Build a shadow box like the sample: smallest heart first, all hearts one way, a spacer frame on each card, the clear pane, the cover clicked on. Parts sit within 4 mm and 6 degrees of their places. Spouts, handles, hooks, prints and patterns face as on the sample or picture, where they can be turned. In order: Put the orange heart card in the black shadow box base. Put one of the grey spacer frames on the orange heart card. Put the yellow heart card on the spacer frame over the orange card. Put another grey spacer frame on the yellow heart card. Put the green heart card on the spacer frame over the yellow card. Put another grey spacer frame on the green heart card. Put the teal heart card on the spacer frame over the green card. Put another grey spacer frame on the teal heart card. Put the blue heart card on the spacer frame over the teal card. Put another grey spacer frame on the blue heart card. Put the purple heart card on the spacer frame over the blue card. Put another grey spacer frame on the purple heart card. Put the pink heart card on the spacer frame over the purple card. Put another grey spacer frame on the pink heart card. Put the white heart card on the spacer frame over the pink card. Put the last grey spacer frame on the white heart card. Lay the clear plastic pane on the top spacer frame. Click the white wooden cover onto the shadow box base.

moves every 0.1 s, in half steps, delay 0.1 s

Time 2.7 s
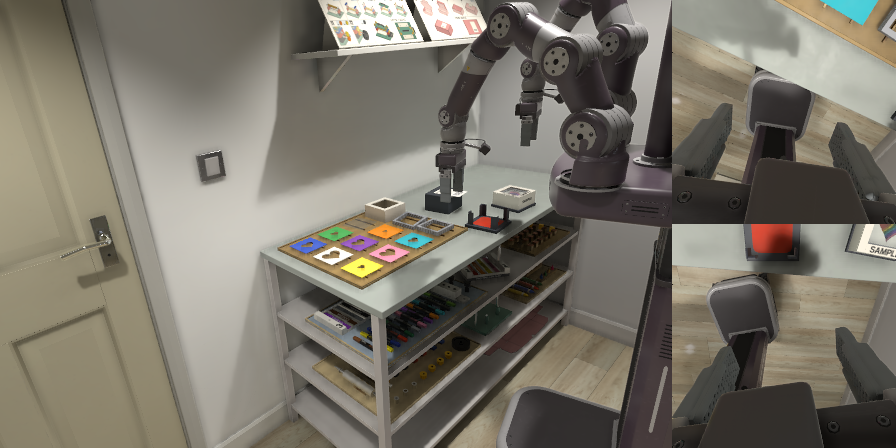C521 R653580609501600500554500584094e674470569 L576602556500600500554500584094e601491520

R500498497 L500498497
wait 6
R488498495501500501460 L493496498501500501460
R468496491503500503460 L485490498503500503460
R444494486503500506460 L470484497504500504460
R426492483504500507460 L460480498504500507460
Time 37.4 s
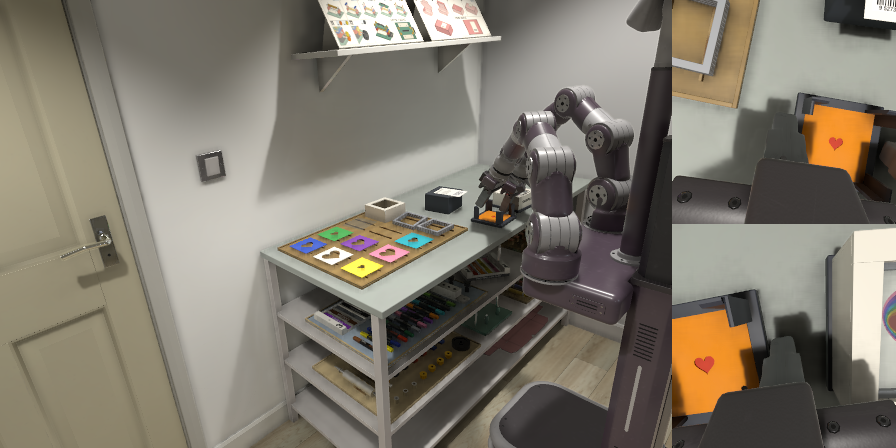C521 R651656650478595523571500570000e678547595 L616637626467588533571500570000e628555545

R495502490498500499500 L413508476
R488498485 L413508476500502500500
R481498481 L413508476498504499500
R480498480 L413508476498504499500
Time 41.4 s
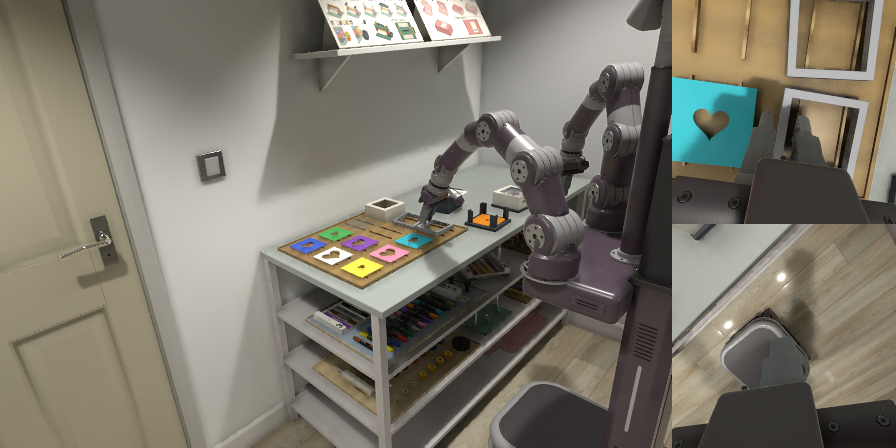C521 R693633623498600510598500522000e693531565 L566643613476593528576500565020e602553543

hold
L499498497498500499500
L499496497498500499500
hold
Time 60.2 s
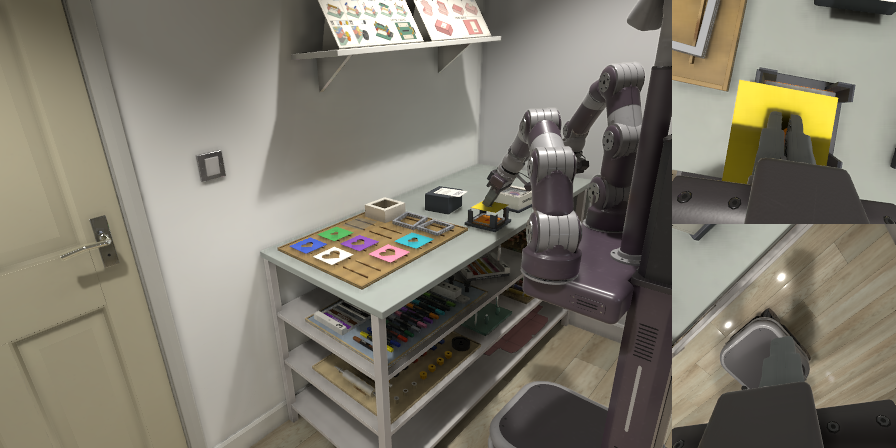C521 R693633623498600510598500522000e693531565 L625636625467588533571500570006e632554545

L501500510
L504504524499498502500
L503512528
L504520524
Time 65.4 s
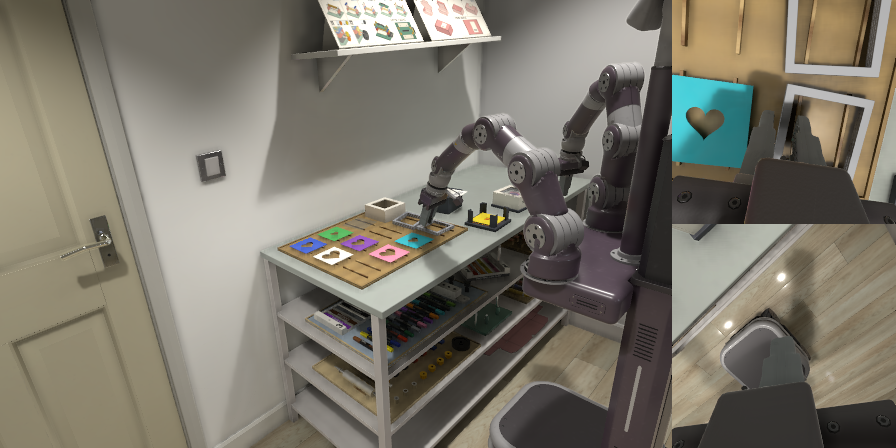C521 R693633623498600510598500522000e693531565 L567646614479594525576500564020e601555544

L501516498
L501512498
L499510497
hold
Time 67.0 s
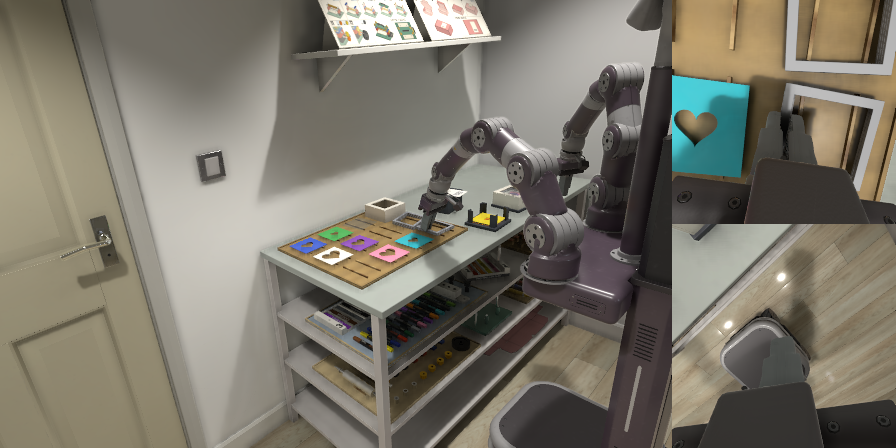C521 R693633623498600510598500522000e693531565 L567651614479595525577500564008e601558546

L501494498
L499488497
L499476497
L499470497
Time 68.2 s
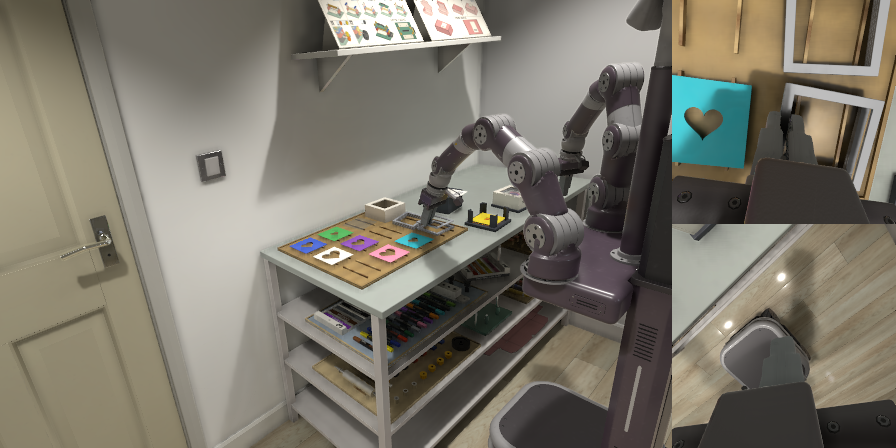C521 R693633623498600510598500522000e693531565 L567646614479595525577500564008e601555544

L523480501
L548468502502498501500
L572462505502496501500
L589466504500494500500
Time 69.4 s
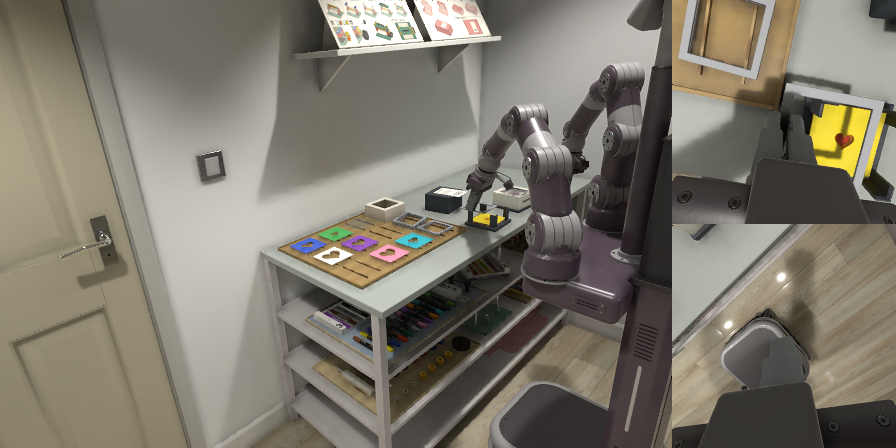C521 R693633623498600510598500522000e693531565 L609637618476594523571501570008e623550543

L517498499
L508500498
hold
hold
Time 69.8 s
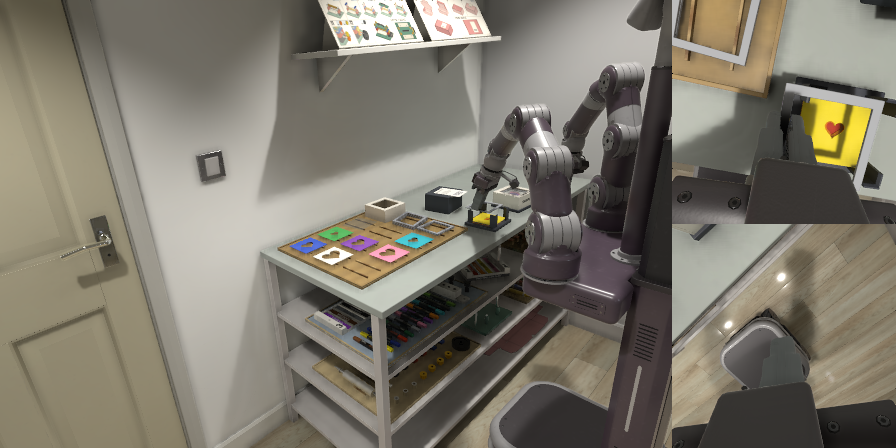C521 R693633623498600510598500522000e693531565 L613637618477595523571500570008e624551543

hold
hold
hold
hold
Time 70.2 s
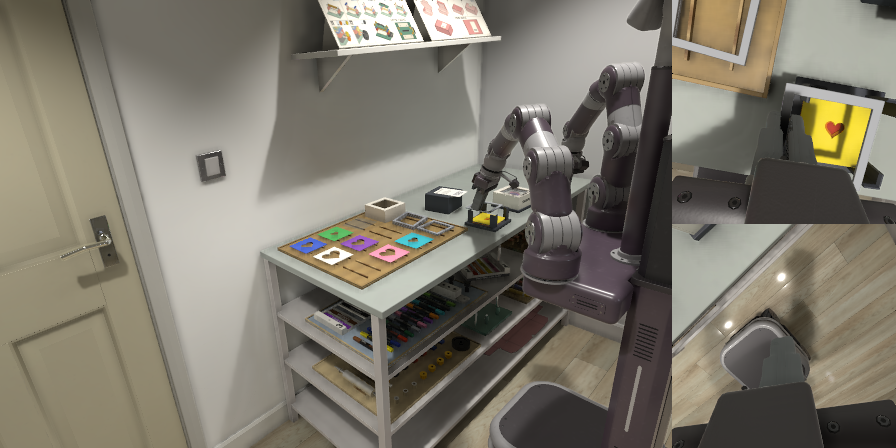C521 R693633623498600510598500522000e693531565 L613637618477595523571500570008e624551543

L510498506502498501500
L521500516
L528508523
L528516523500498500500
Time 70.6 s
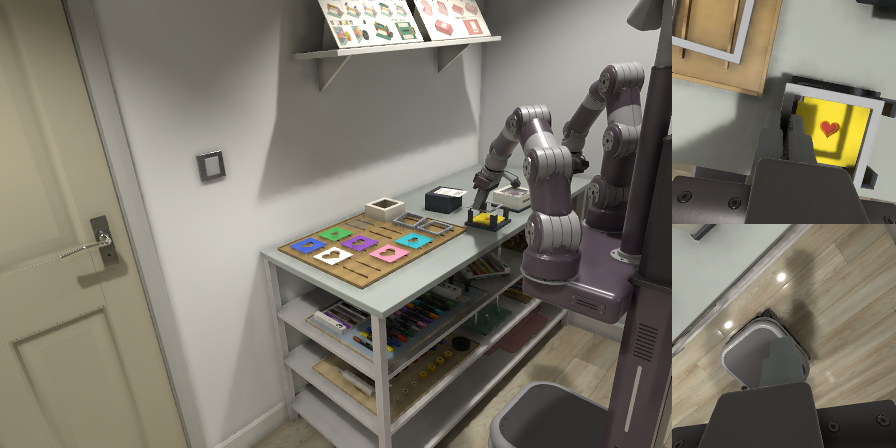C521 R693633623498600510598500522000e693531565 L616637620476594523570500571008e626553546

L519520514
L510522504
L501530498
L499538497
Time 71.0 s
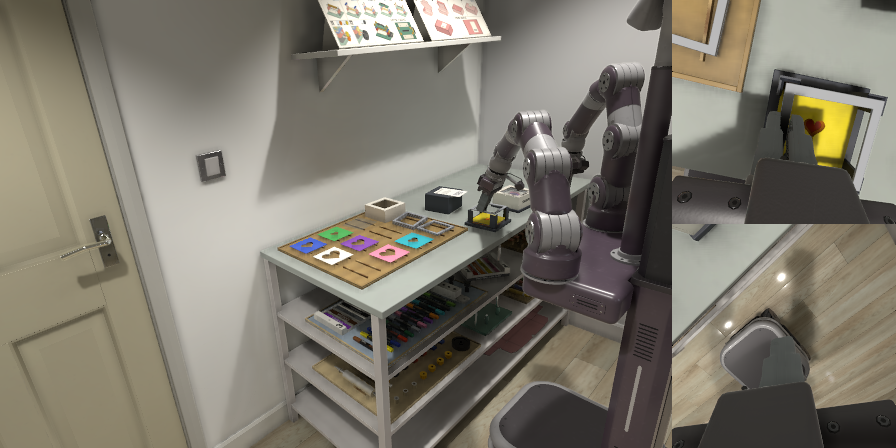C521 R693633623498600510598500522000e693531565 L619641623476594523570501572008e628556549

L499538497
L499532497
L499520497
L501510498
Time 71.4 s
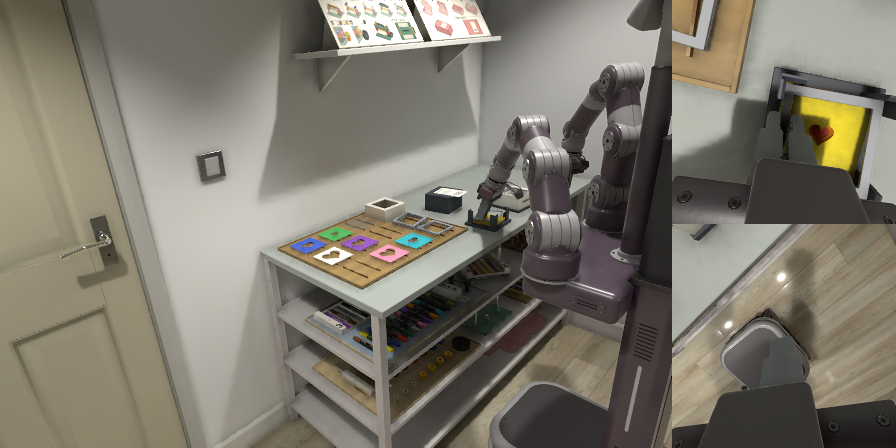C521 R693633623498600510598500522000e693531565 L619650623476594523570500572008e628560551

L501504498
hold
hold
hold
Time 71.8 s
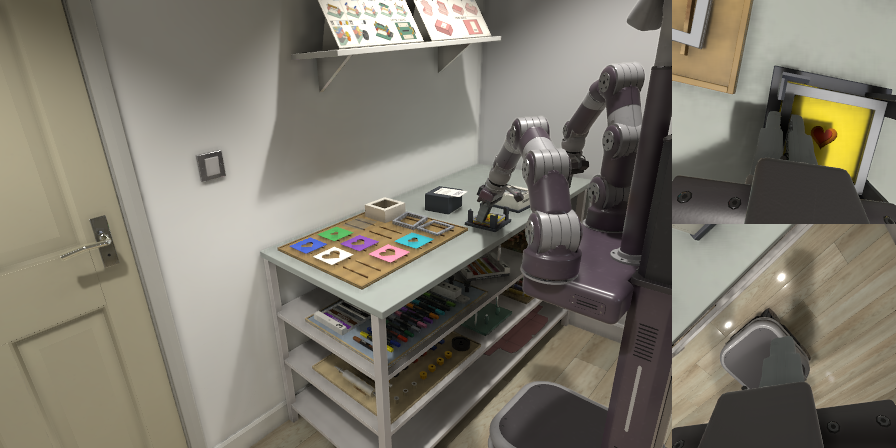C521 R693633623498600510598500522000e693531565 L619651623476594523570500572008e628560551

L499498497500500500510
L499498497500500500509
hold
hold
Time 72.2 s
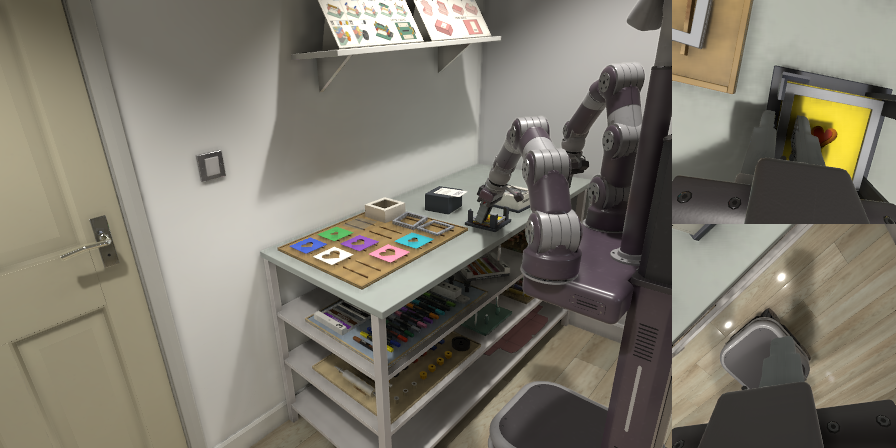C521 R693633623498600510598500522000e693531565 L619651623476594523570500572017e628560551

hold
hold
L501482498
L501466498
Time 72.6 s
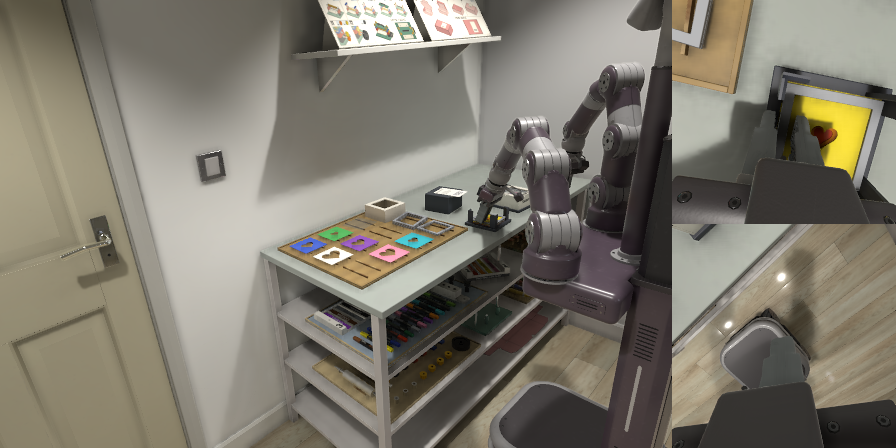C521 R693633623498600510598500522000e693531565 L619650623476594523570501572017e628559551

L498448499
L495442497
L475452494502500501500
L453466489502500504500
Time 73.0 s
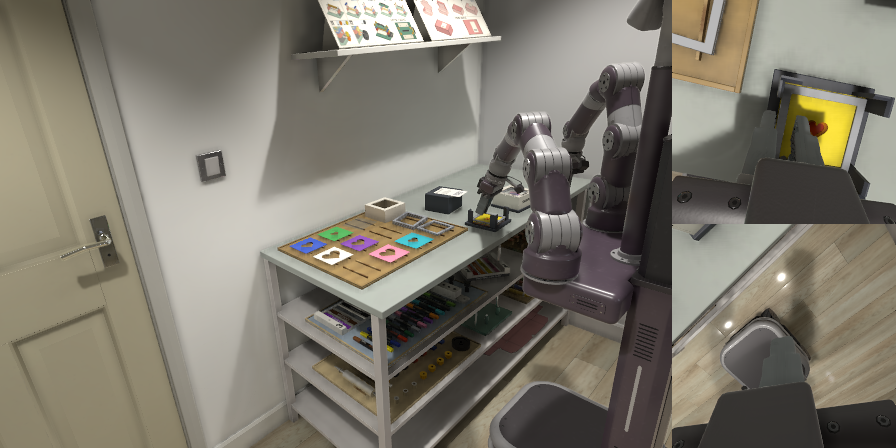C521 R693633623498600510598500522000e693531565 L619642623476594523570500572017e627556548

L422480481504500505500
L400486479504502505500
L387490476504502505500
L386492475504502505500
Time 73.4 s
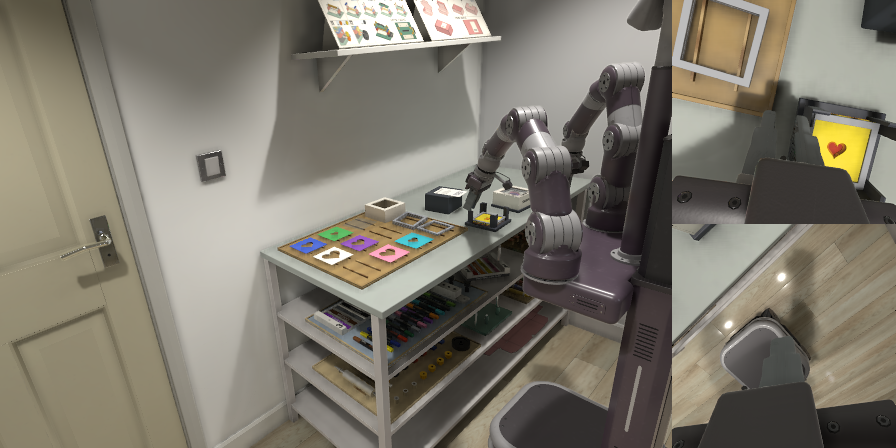C521 R693633623498600510598500522000e693531565 L602636620474593526570500571017e618551543

L386494475506502506500
L386494475506502506500
L386494475506502506500
L386492475506502506500
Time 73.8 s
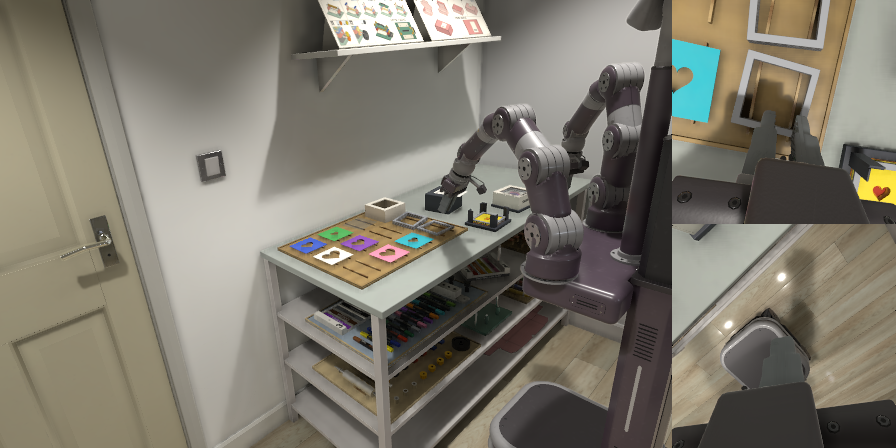C521 R693633623498600510598500522000e693531565 L581636616471591529571500570017e611549540

L386492475506500506500
L386494475506500506500
L385494477506502506500
L385492477505502508500
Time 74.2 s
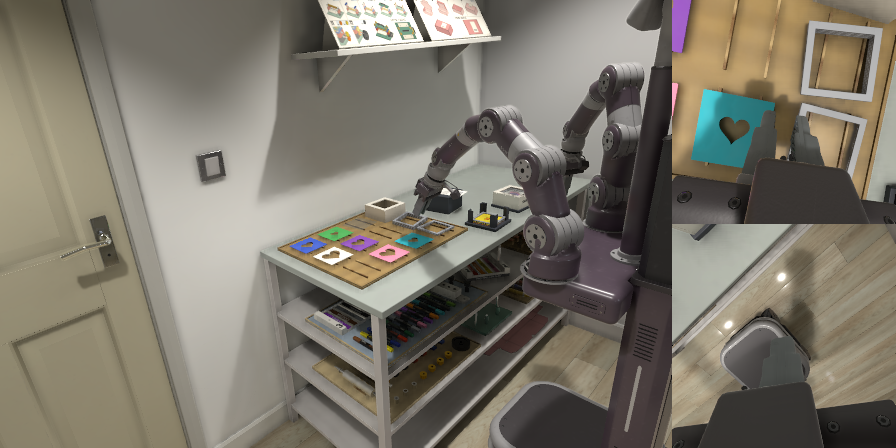C521 R693633623498600510598500522000e693531565 L557635611469589533572500569017e601549537

L385492477505502508500
L386494475507500507500
L386494475507500507500
L386492475506502506500
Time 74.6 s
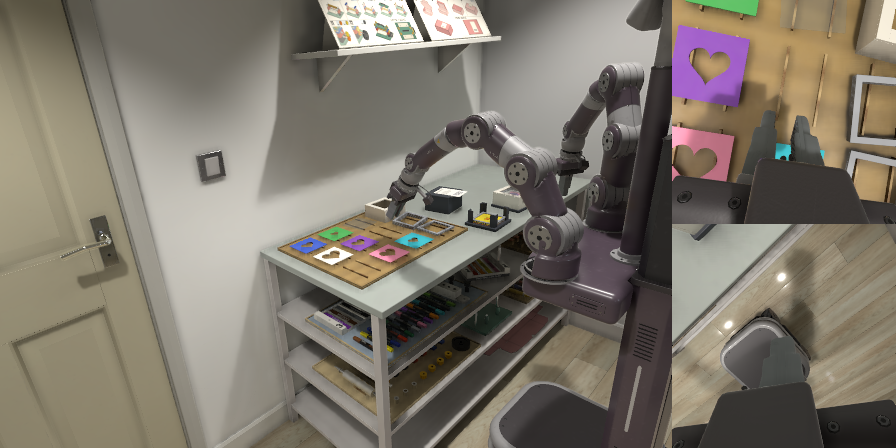C521 R693633623498600510598500522000e693531565 L534634606466587537573500568017e590552535

L397492480506502506500
L412496482
L433496486504500505500
L453496489
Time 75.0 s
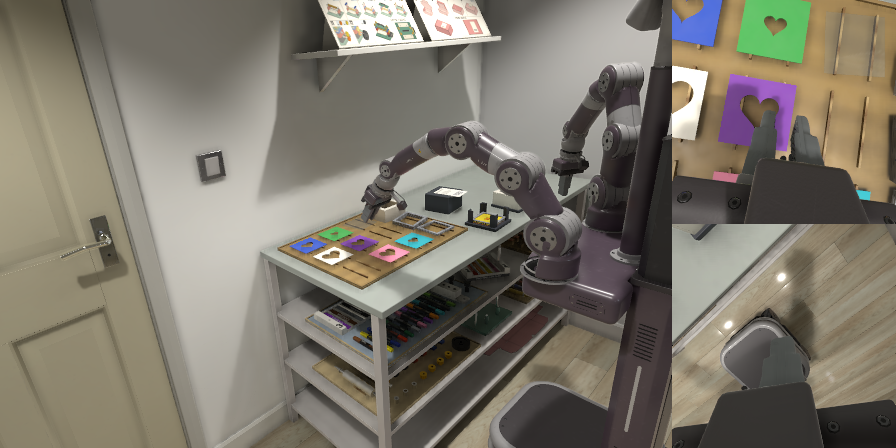C521 R693633623498600510598500522000e693531565 L512633602464584540574500567017e579558534

L471496494
L483496497502500501500
L492498497
hold
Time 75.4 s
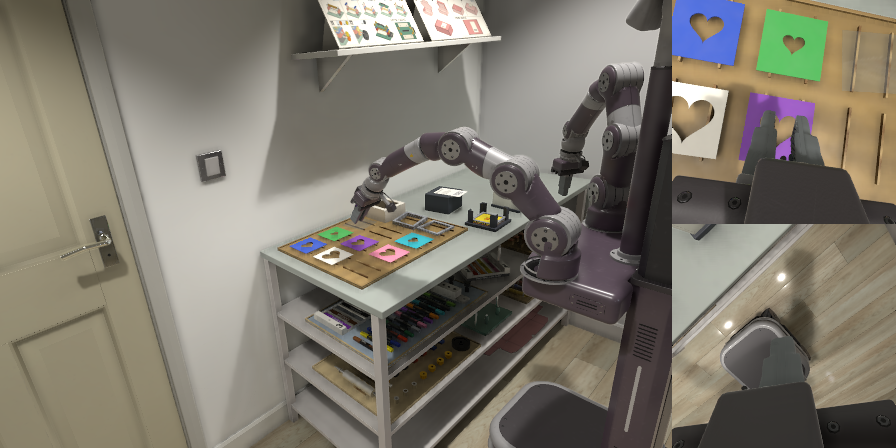C521 R693633623498600510598500522000e693531564 L505632600463583541574500567017e575561533

hold
hold
hold
L503498499
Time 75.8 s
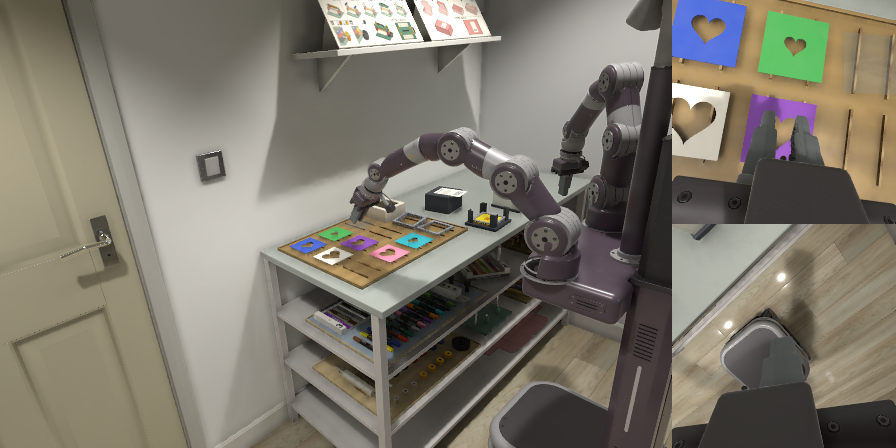C521 R693633623498600510598500522000e693531564 L504632600463583541574500567017e575561533

hold
L503498499
hold
hold
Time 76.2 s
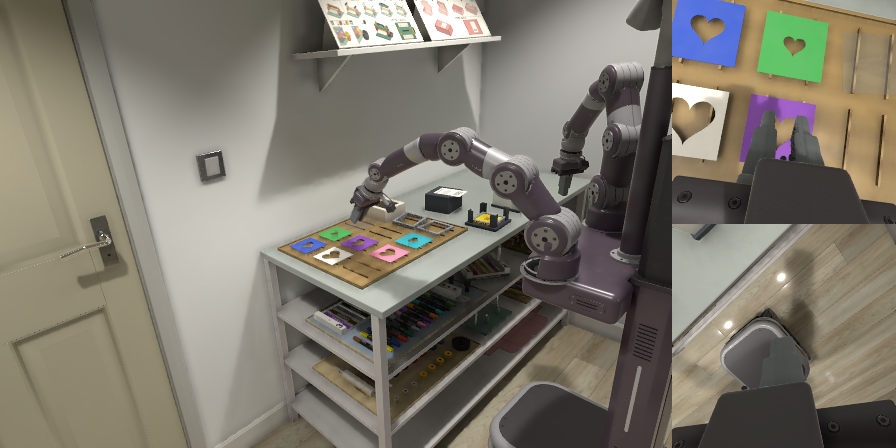C521 R693633623498600510598500522000e693531565 L505632600463583541574500567017e575561533

hold
B501500500
B510499500
B525499500
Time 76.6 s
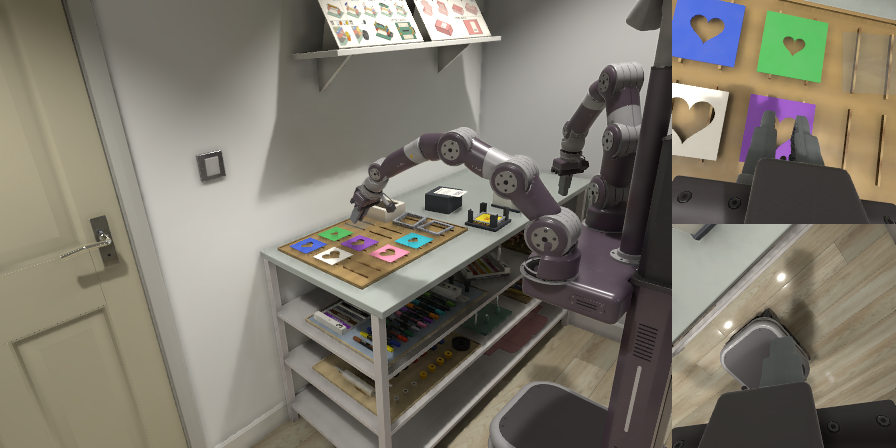C521 R693633623498600510598500522000e693531565 L505632601463583541574500567017e575561534

B539498500
B545497500
B542497500
B531498500
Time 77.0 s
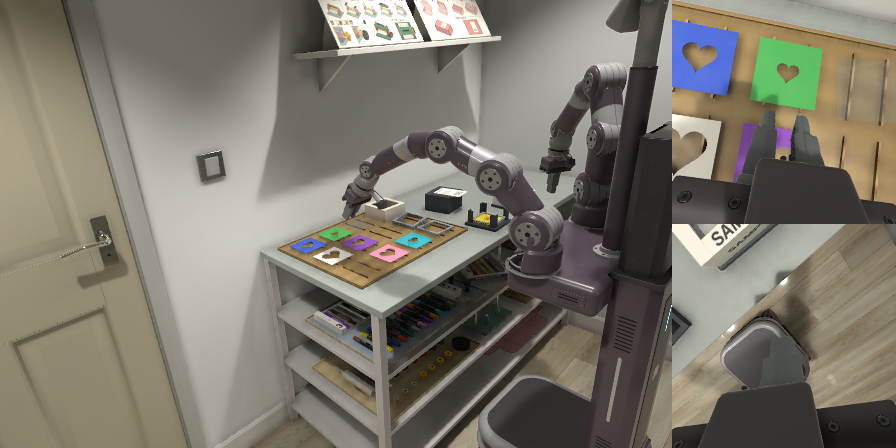C521 R684633634498600510598500522000e685531575 L496633611463583541574500567017e567561544

hold
hold
hold
hold
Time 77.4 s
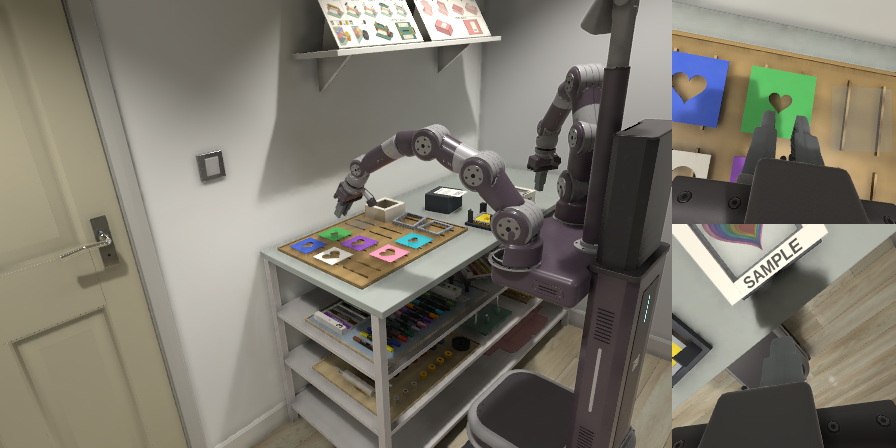C521 R680633640498599510598500522000e680531581 L492632617462583542574500567017e563560550

hold
hold
hold
hold
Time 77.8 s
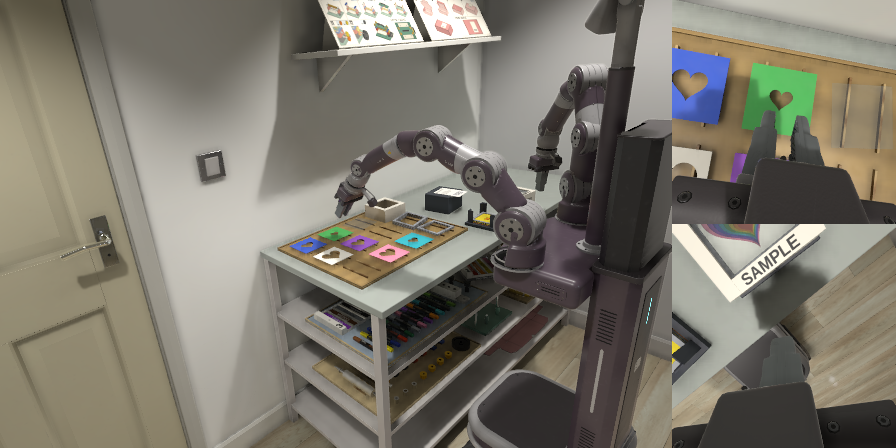C521 R680633640498600509598500522000e680531582 L492633618463583541574500567017e562561550

hold
hold
hold
hold
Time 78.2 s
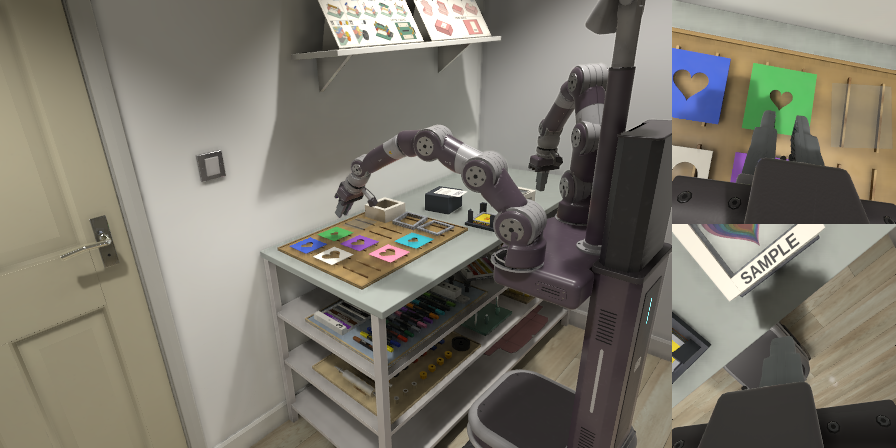C521 R680633640498600510598500522000e680531581 L492632617463583541574500567017e562561550

hold
hold
hold
L495506504500500500490
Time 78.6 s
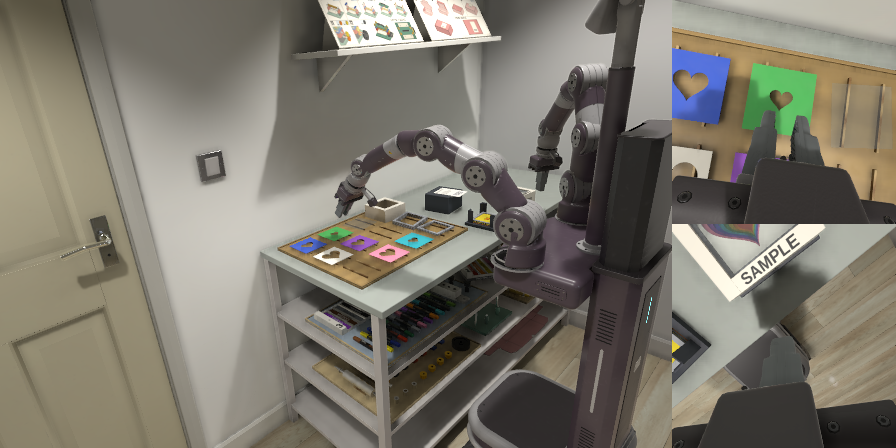C521 R680633640498600510598500522000e680531581 L492632617463583541574500567017e562561550

L489516510
L480528520
L474538526
L473540528
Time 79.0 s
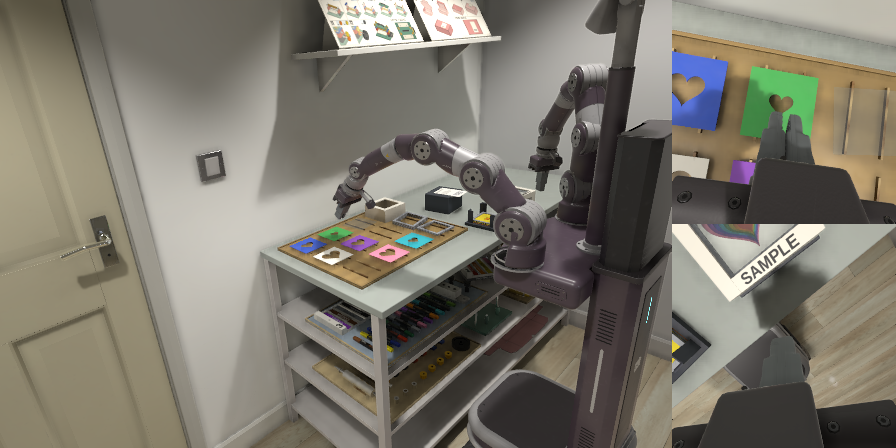C521 R680633640498600510598500522000e680531581 L489636620463583541574500567005e560565553

L475538524
L478528519
L484522514
L489512510
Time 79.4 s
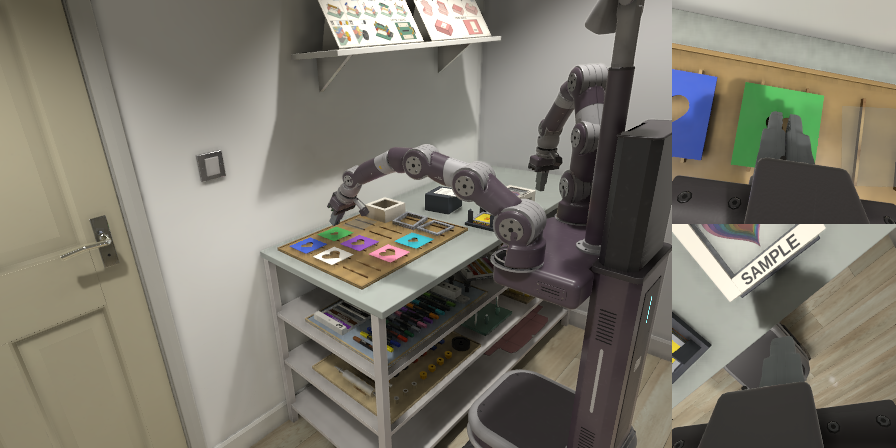C521 R680633640498600510598500522000e680531581 L483644626463583541574500567005e554578558

L494508506
hold
hold
hold
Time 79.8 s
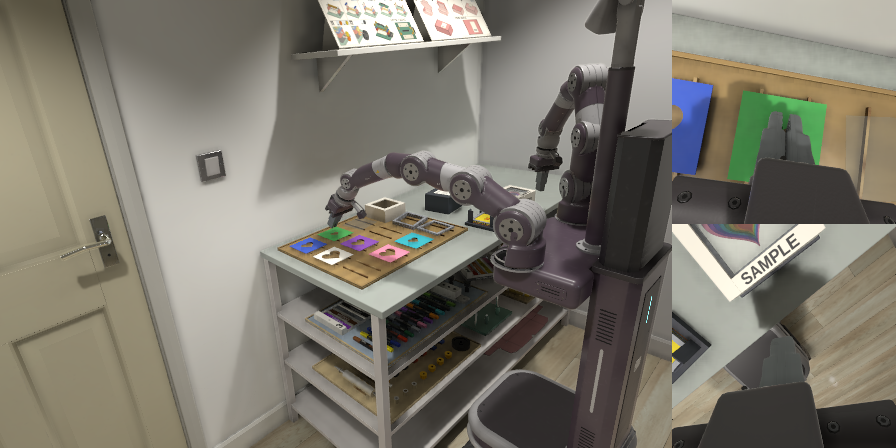C521 R680633640498600510598500522000e680531581 L482646627463583541574500567005e554580558

L504508498502500501500
L505518496
L505524496
L502524497
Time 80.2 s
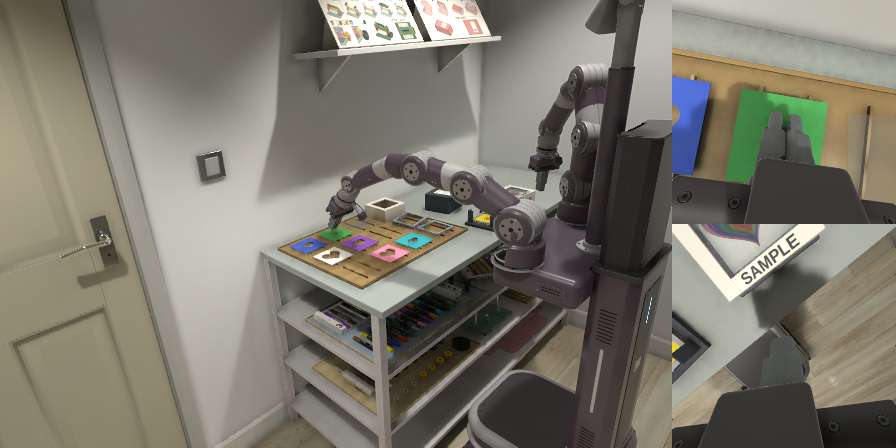C521 R680633640498600510598500522000e680531581 L483648627462583542574500567005e554580558

L501520498
L501512498
L501504498
hold
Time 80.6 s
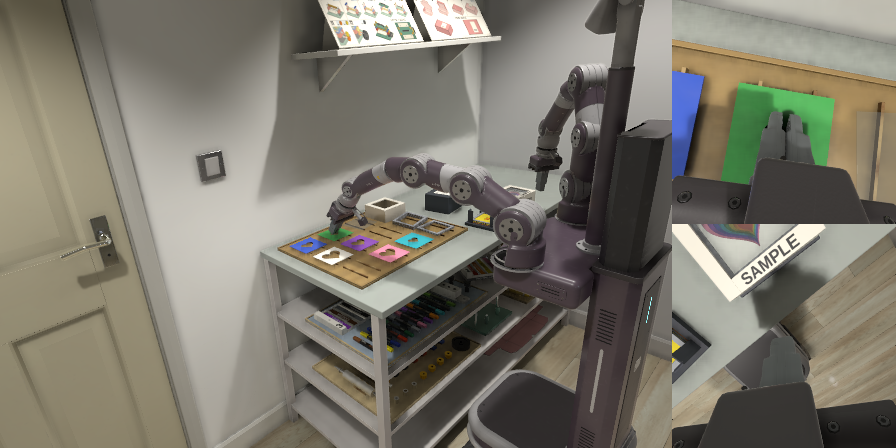C521 R680633640498600510598500522000e680531581 L483653626462583542574500567005e553582559

hold
hold
L501496498500500500509
hold
